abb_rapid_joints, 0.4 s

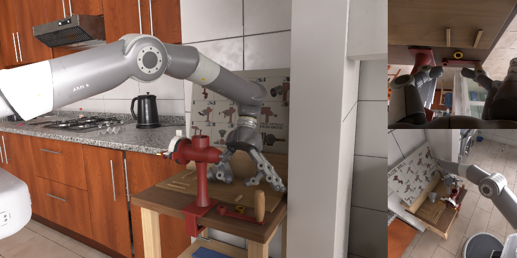R joints 19 66 12 47 -54 110 38, 671 -200 77, -40 -6 -91, 14 -99 0, 38, tips 0 -32 158, 30 125 157, 0 29 160, -30 125 157. Torso joints 796. Base. Camera 10 -628 389, 73 66 -18, 66 -75 -4
MoveAbsJ [19.1,65.9,11.8,47.4,-54.3,110.2,37.8], vmax, fine, tool0;
g_MoveTo 37.7;
Set_thumb [0.0,-31.7,158.0];
Set_index [30.3,124.9,156.5];
Set_middle [0.0,29.3,159.8];
Set_ring [-30.3,125.0,156.6];
Set_torso [796.5];
Set_base [0.0,0.0,0.0];

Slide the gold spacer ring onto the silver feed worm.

MoveAbsJ [20.6,66.7,12.0,50.0,-52.8,105.3,40.0], vmax, fine, tool0;
g_MoveTo 38.5;
Set_thumb [0.0,-31.6,158.1];
Set_index [30.3,124.7,156.4];
Set_middle [0.0,28.8,160.2];
Set_ring [-30.3,125.2,157.0];
